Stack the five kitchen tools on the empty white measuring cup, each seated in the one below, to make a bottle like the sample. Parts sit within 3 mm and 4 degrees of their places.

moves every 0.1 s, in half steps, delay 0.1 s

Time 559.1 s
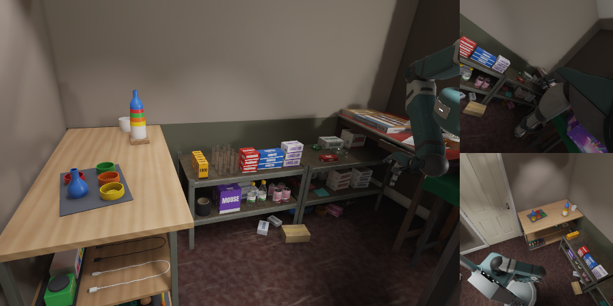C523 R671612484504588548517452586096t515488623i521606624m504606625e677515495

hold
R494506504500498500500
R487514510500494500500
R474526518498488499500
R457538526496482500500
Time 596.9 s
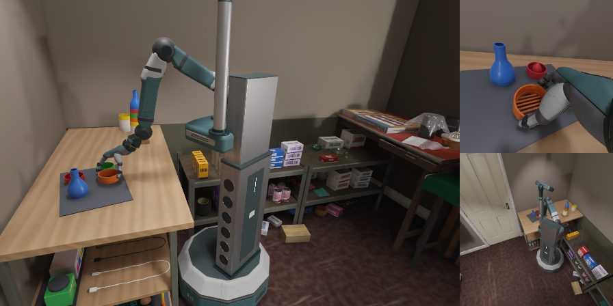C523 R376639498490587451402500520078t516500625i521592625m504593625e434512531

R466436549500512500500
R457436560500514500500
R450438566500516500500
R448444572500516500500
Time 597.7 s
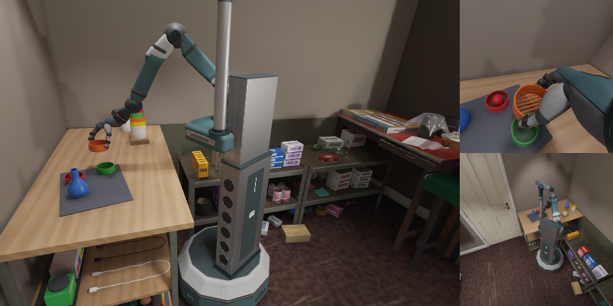C523 R356614525479586454409500541078t516500625i521592625m504593625e443498547

R450462588500516500500
R452464589500518500500
R453466591500516500500
R455468592502516501500
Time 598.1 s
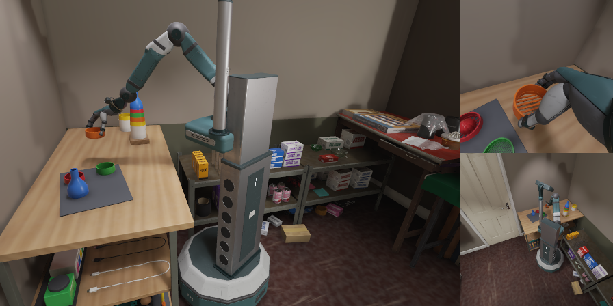C523 R344605546473587458416501554078t516500625i521592625m504593625e444496556

R458472595502516501500
R462474597500516500500
R464474598499516502500
R468476599499516502500
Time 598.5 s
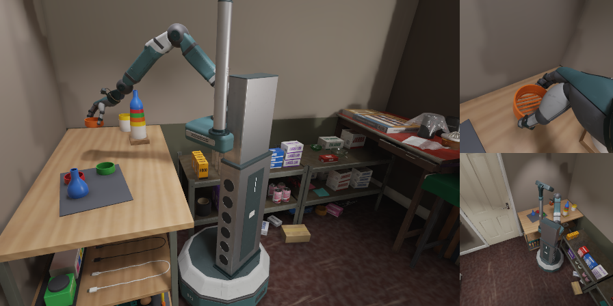C523 R336600564469587461422501563078t516500625i521592625m504593625e443497562

R471478602500516500500
R472480603500516500500
R477482603502516501500
R481484604502516501500
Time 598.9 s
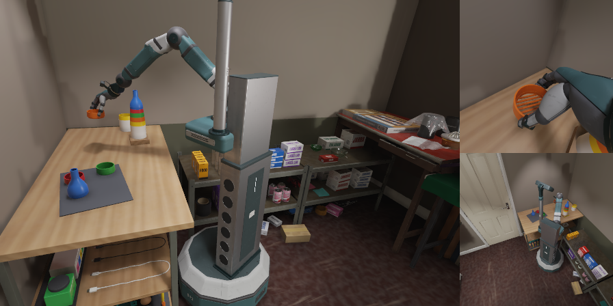C523 R329595585465587465430501572078t516500625i521592625m504593625e440500569

R484486606500516500500
R486488606502516501500
R489492605502514501500
R492492607502514501500
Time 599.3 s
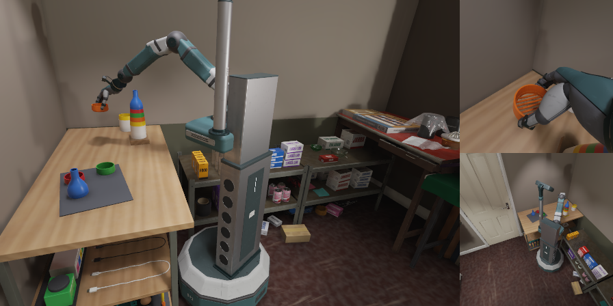C523 R325592608461587469439500579078t516500625i521592625m504593625e438504577

R497494606499516502500
R501498606499516502500
R503502607502514501500
R507506608502514501500
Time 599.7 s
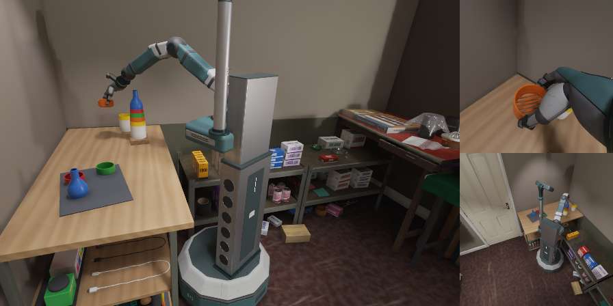C523 R323592633457587474449500586078t516500625i521592625m504593625e436512588

R512510606500514500500
R515514605500514500500
R517520604502514501500
R519528600502514501500
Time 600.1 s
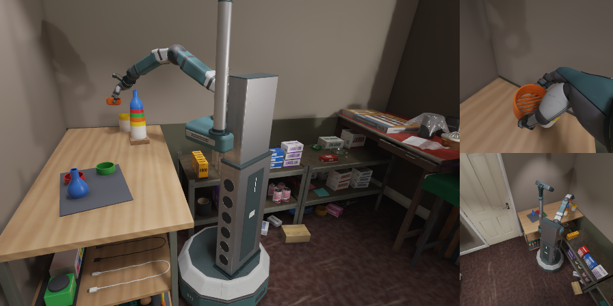C523 R325594653455587479458501591078t516500625i521592625m504593625e435519595

R521540594499514502500
R525550585500512500500
R520556564502508501500i498490501m501494500
R514554542502506501500
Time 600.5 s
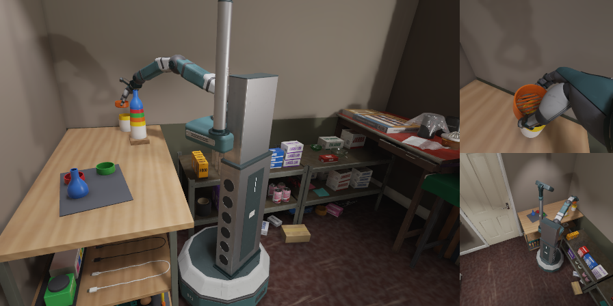C523 R330604673454587482466501594078t516500625i521592625m504593625e434531605

R509540521
R505524509
R503512503
hold
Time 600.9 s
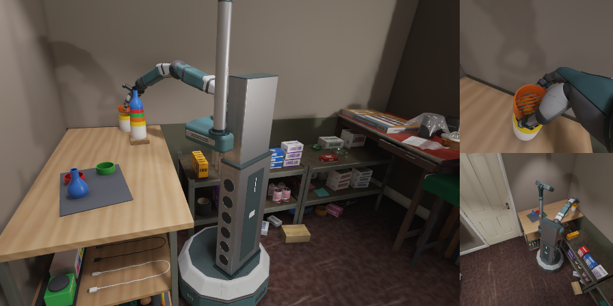C523 R331612677453587484468500595078t516500625i520592626m504593625e434539608

hold
hold
R500510500
R500520500
R500524500
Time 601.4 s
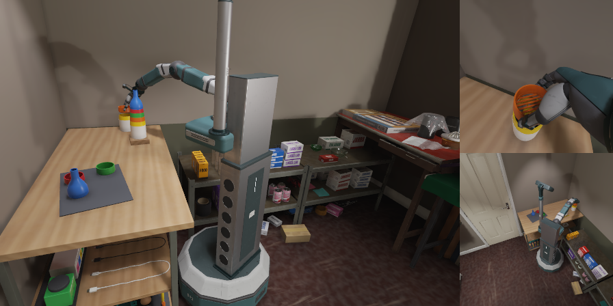C523 R331613677453587484468500595078t516500625i520592626m504593625e434540608

R500522500
R500516500
R500512500
R502510501
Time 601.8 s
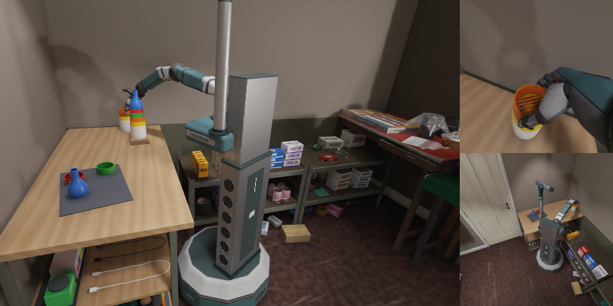C523 R331618677453587484468500595078t516500625i520592626m504593625e433543608

R502510501
R500508500
R498506499
hold
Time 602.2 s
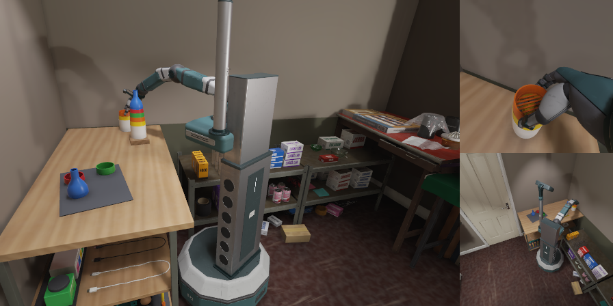C523 R331620677453587484468500595078t516500625i520592626m504593625e433543609

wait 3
Rt500508501i500495500m500497500
Rt499500500i500499500m500499500
R501500498t500498500i500502500m500502500
Rt500496500i500504500m500505500
Rt500492499i500507500m500510500
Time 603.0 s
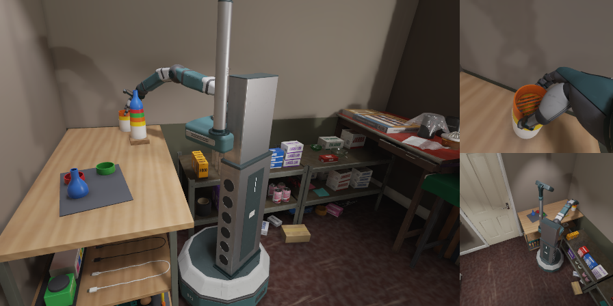C523 R331620677453587484468500595081t515498624i521594626m504594625e433543609

Ri500506500m500509500
Ri500506500
Rm500501500
hold
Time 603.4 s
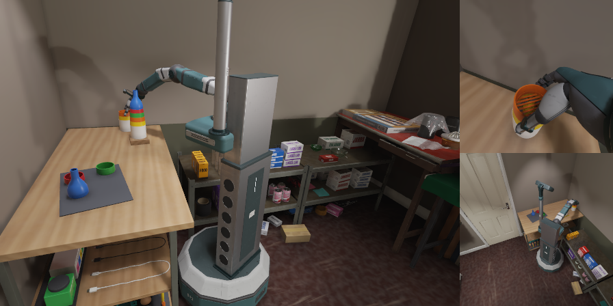C523 R331620677453587484468500595096t515491624i521602625m504604625e433543609

hold
hold
R500498500
R500490500
R500478500
